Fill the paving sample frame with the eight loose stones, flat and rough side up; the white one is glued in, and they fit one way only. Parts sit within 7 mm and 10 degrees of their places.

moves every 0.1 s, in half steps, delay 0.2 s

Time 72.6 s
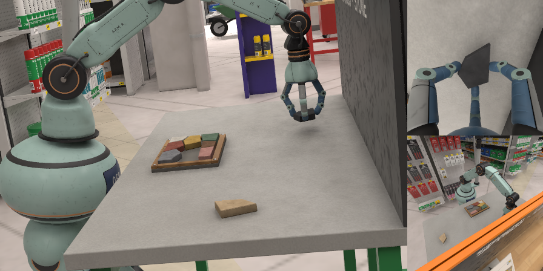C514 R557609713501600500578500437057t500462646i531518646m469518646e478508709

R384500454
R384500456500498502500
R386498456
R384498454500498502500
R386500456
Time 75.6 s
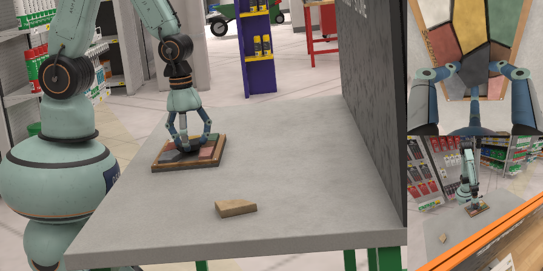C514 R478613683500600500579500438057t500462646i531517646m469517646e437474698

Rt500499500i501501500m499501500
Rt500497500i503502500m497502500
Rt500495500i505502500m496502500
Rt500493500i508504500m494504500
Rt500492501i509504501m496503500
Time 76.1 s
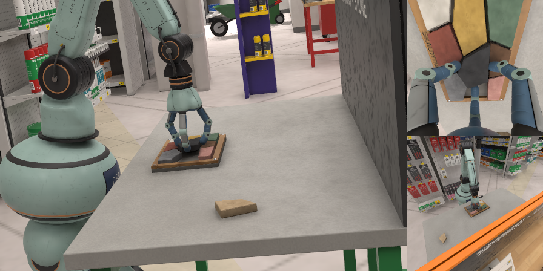C514 R478613683500600500579500438059t500461646i531518646m467518646e437474698

Rt500493501i508505501
Rt500494501i507504501
hold
Ri505503501
hold
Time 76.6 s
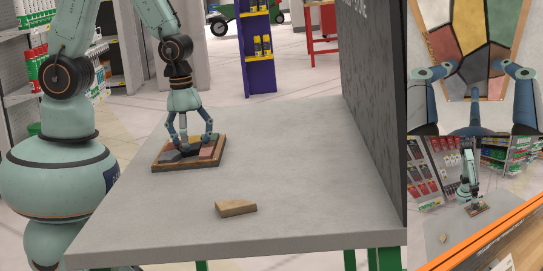C514 R478613683500600500579500438073t500454646i539522646m462522646e437474698

Ri503502501
hold
R498502500t500498500
R498498500t500499500i502501501
R500492500i501501501
R500488500t500505500i496498500m505497500
R501490494500494500500t500512500i490494499m510494500
R501494486500486500500t500512500i490494499m510494500
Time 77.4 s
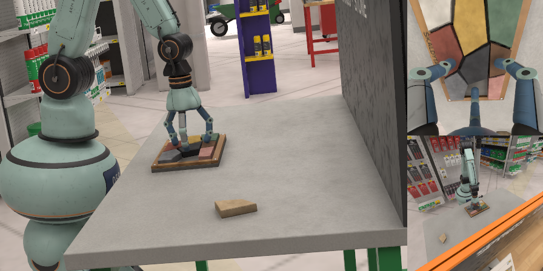C514 R477612683500600500579500438077t500452647i542524647m462522646e436474698

R505496474500476500500t500512500i489494500m510495501
R506498464498466500500t500512500i490494500m510495500
R506500460498460500500t500512500i490494500m510494500
R506500460500460500500t500512500i489494500m511494500
R505500470500472500500t500513500i489494500m511494500
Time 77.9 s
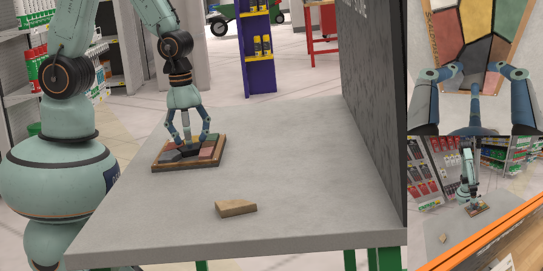C514 R478610678500600500588500453047t500468647i529517647m474515647e435474697

R502500482498484500500t500506500i495497500m505497500
R499500492498492500500t500506500i495497500m505497500
R500500498t500506500i495497500m505497500
hold
Rt500506500i495497500m504498500
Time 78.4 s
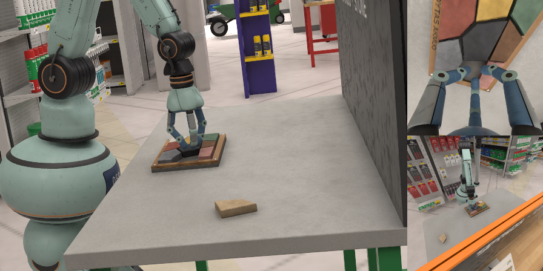C514 R479610671501600500597499475019t500483647i517510647m486508647e437475695

Ri495497499
Rt500503499i496497498m505497498
Rt500501500i497498500m501499500
R500502500
R500506500
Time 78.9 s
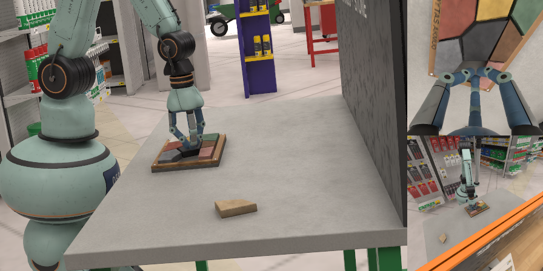C514 R479610671500600500597499475004t500491647i510506646m492505647e437475695

R500512500m499500500
R500522500
R500526500
R500522500
R500516500
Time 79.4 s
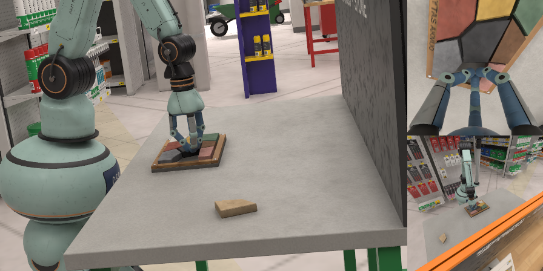C514 R479612671500600500597499475002t500491647i508505647m492504647e439476694

R498508504
R497502508i500501500
R497502510
R497500510
R499500506
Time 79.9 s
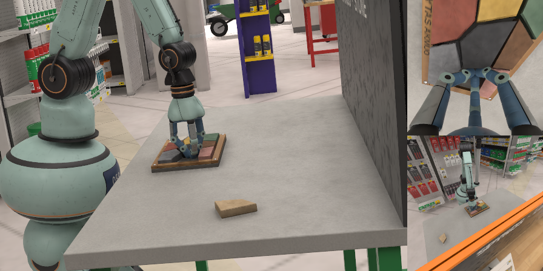C514 R479617672501600500597499475002t500491647i508505647m492504647e442477693

Ri502499500
R500496498
R500490496i503499500
R500482498
R500478500i500500501
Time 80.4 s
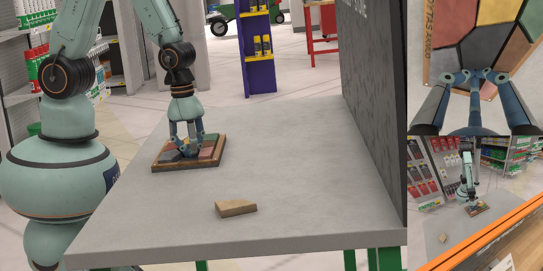C514 R478616673500600500597499475002t500491647i507505646m491504647e441477693

R499476508
R500476520t500494499i504503500m496503499
R498480536t500482500i514509500m485509500
R497484546t500473500i524515500m475515500
R495490544t500477500i525515500m475515500
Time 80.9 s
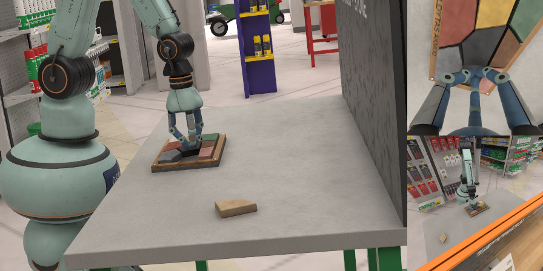C514 R478610675501600499597499475004t500490647i509505647m491505647e436474696

R496494534t500482500m483510500
R498498518
Rt500495500
hold
R500500500
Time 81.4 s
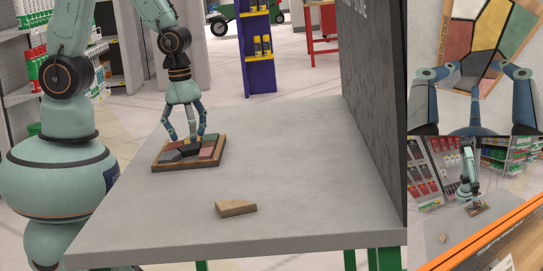C514 R478608685500600499597499475067t500459647i536521647m464521647e432472700

R500500498t500498500i501500500m498501500
R503500488502506502500
R507500471502512502500t500497500i502501500m497501500
R512500443502524500500m498501500
R517502417500538500500
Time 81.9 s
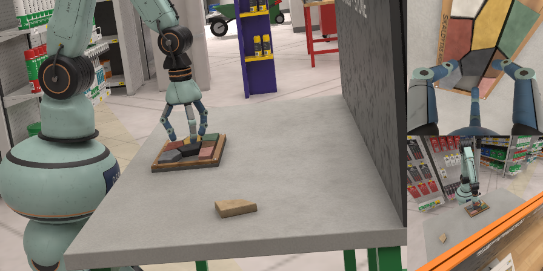C514 R478608683499600500596501472071t500456647i538522647m462522647e432472699

R521502394498548500500
R525502378498554500500
R525502372500556500500
R526502370498556500500
R526502368498558502500
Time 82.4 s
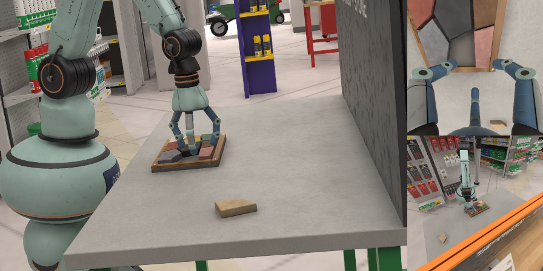C514 R483608656500600501577501436075t500454647i539522647m461523647e439476690

R526502370498558502500
R527502372498558500500
R527502372496558500500
R526502370496556500500
R526502370498556500500
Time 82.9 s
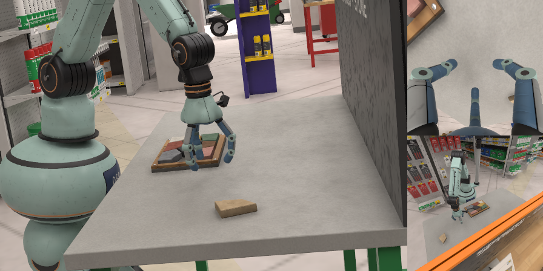C514 R490609620499600502531502405075t500454647i539523647m461523647e447487671

R527502372498558500500
R527506374498556500500
R524508388498550500500
R520510406498542500500
R515508433496530498500
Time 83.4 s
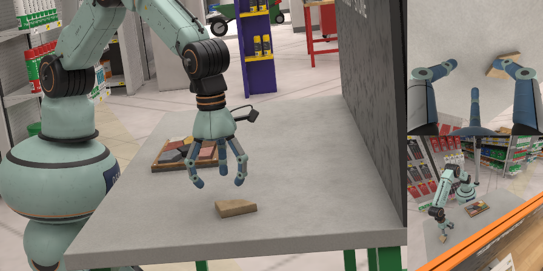C514 R497609585499600502479501402075t500454647i539523647m461523647e453506651

R510506461496518498500
R504502482498508500500
hold
hold
hold
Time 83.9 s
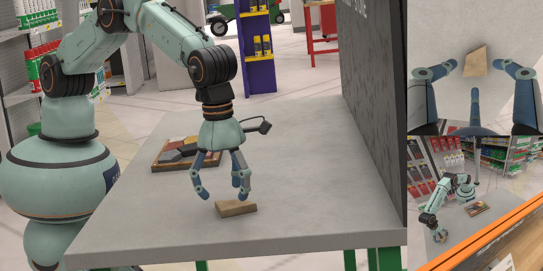C514 R499611572499600501459501409075t500454647i539523647m461523647e454520641

R502504500
R502508500498498498500
R500516500
R500522500
R500526500500498500500
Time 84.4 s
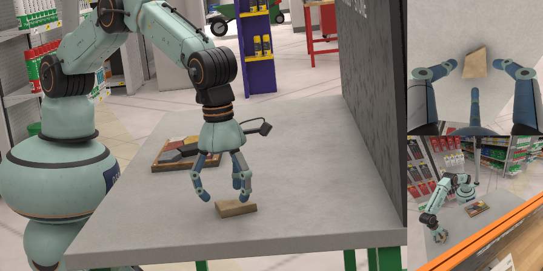C514 R499612572500600500460500408075t500454647i539523647m461523647e454520641

R500524500t500504500i497498500m503498500
R500518500t500504499i495497499m505497499
R500510500t500504500i497498500m503498500
R500504500t500504499i495497499m505497499
R500502500t500501500i500500501m500500501
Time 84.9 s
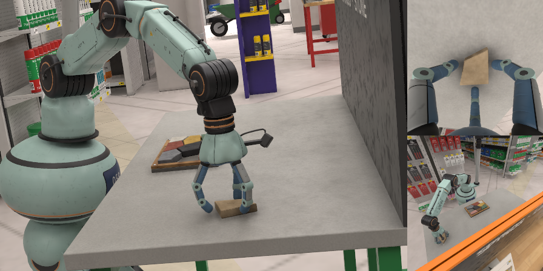C514 R499618572500600500461500408068t500458646i536521646m464521646e455523640

Rt500505500i496498500m505498500
Rt500511500i490494500m510494500
Rt500511500
Rt500505500i496498500m504498500
Rt500502499i496497498m502499499
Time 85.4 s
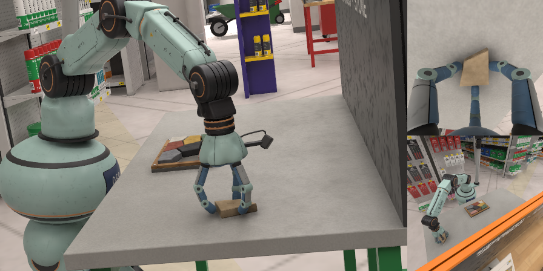C514 R499619572500600500461500408053t500466647i530518647m471517647e455523640

Rt500505497i491494496m507496496
Rt500508497i488492495m511494496
Ri489493496m510494496
Rm509495497
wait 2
R500490500i490493497
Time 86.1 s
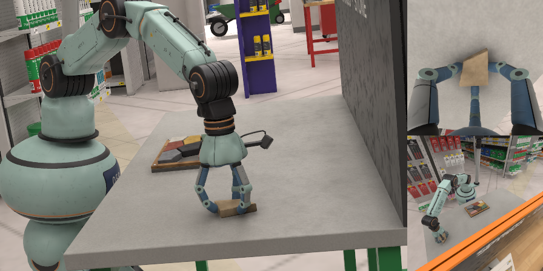C514 R499619572500600500461500408050t500466646i529517646m472516646e455523640

R500478502
R497464512500496500500
R493454527500490502500
R486460555500478502500
R482472581500468500500
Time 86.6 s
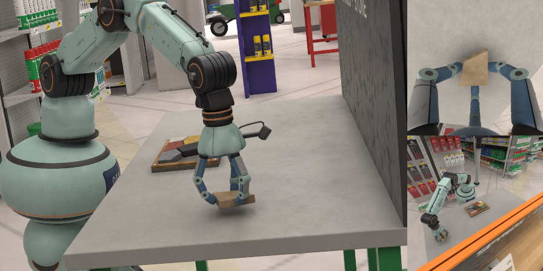C514 R499613574500600500463500407050t500466646i529517646m472516646e454519641

R475484604500462500500
R472494618502456500500i491492496
R471498624502452502500
R469500623502452502500
R469500625502452502500
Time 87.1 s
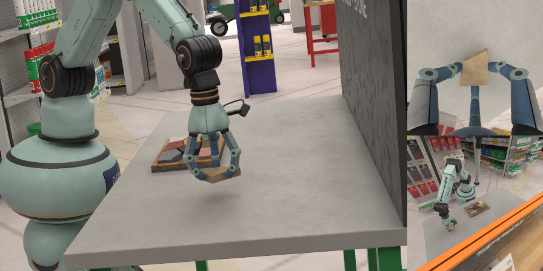C514 R493608600500600499497499400050t500466646i529517646m472516646e451498657

R469500623502452500500
R471500624502452500500
R471500624502452502500
R471500622502452502500
R471502620502454500500
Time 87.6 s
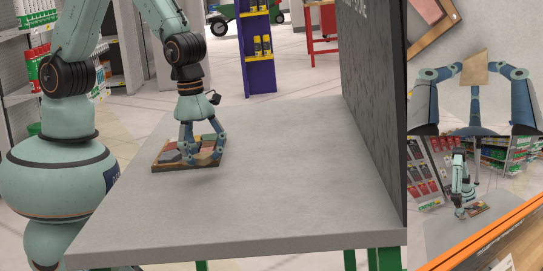C514 R486608632501600499538499408050t500466646i530516646m473516645e444483677

R472506610502458500500t500509497m507496498
R479508590502466502500
R485508563502476502500
R490506537502484500500
R496502518
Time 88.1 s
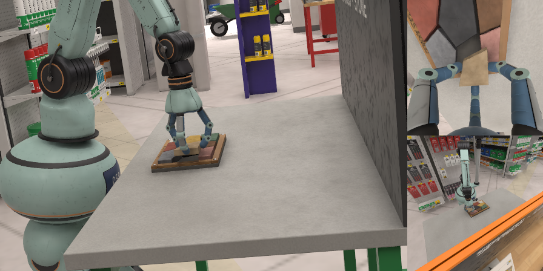C514 R478610664500600499574500432050t500466646i530516646m473516646e437475692

hold
hold
hold
R498502498502502500500i491491497m507495498
R494504495502504500500
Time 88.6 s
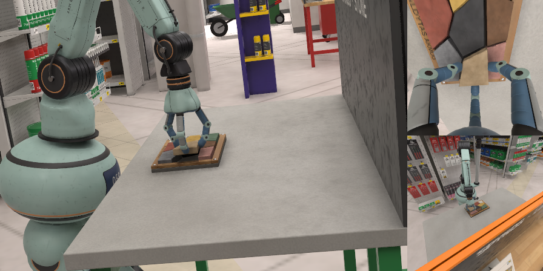C514 R477610667500600499577500436050t500466646i530516646m473516646e436475693

R496506498502504500500
R500508500500502500500
R500510500
R500508500
R500504500
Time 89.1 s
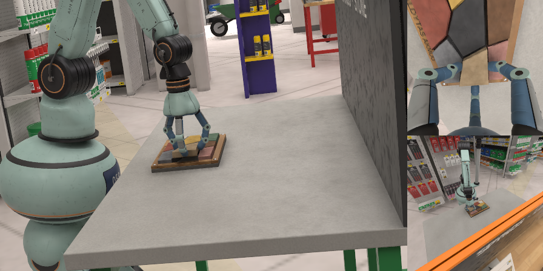C514 R476612667500600500575500434050t500466646i530516646m473515646e438475692

R500502500i490492497m505495498
hold
R500504500t500507499i492494498m504496499
Rt500502500i497498500m502499500
Rt500499500i501501500m499501500
Rt500497500i503502500m498502500
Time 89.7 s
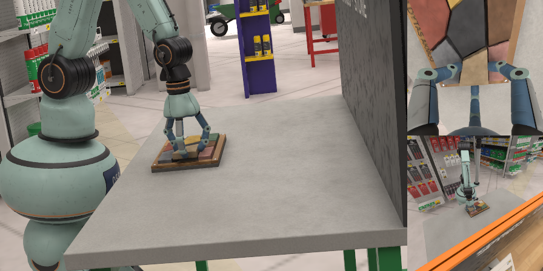C514 R476613667500600500575500434050t500465646i530516646m473515646e438476692

Rt500495500i505502500m496503500
Rt500493500i506504500m493504500
Rt500491501i507505501
Rt500492501i507505501
Rt500493501i506505501
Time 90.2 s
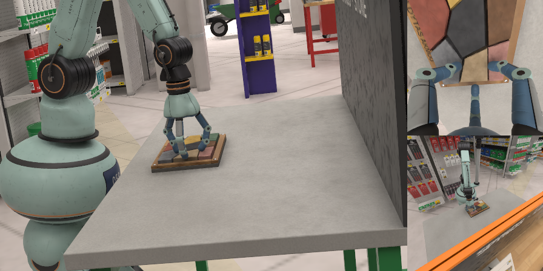C514 R477613667500600501575500434057t500462646i532517645m469518646e439476692

Rt500494501i505504501
hold
Ri504503502
Rt500497501
R500502502t500498501
R500494502i503503501
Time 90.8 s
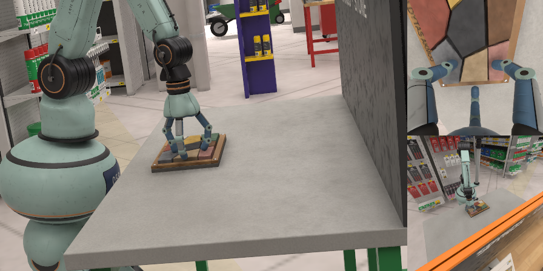C514 R476613667500600501575500434069t500455647i537521646m465520646e438476692

R500480502498500500500t500501500i503502501
R501464512t500504500i499499500
R501454528t500504499i497497499
R507460553t500503499
R510472575
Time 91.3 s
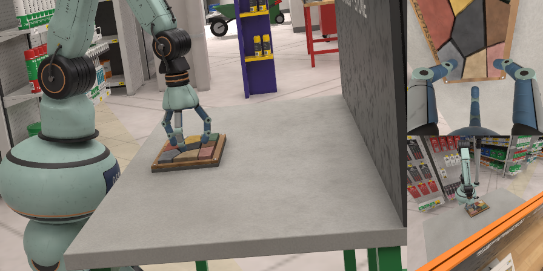C514 R477608668500600500575500434072t500455647i540524648m465520646e434474695

R510486596t500501500i499499500
R512494612
R512490618i499500500
R512478618
R511460604
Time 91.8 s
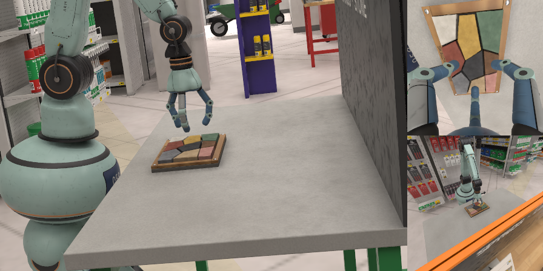C514 R479601690500600499575499434067t500458646i537521647m465520646e426470703

R509448587
R505456563
R504470539
R504484517
R502496504
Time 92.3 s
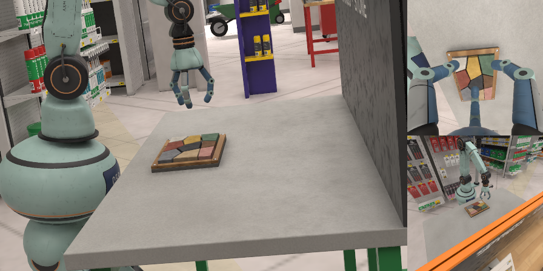C514 R482590717500600498575499434067t500459647i536521647m465520646e419469705

hold
hold
hold
hold
hold
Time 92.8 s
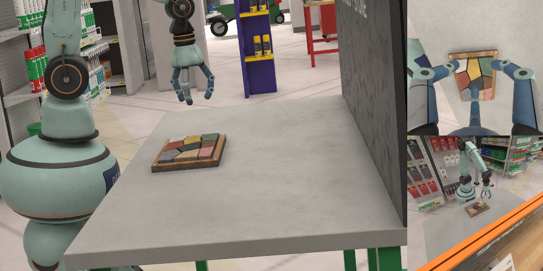C514 R482589718500600499575499434067t500459647i536521647m465520646e419468705

hold
hold
hold
hold
hold
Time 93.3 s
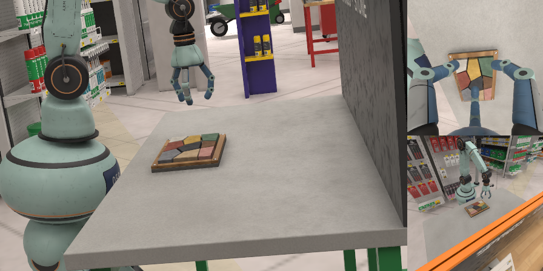C514 R482589718500600499575499434067t500459647i536521647m465520646e419468705

done
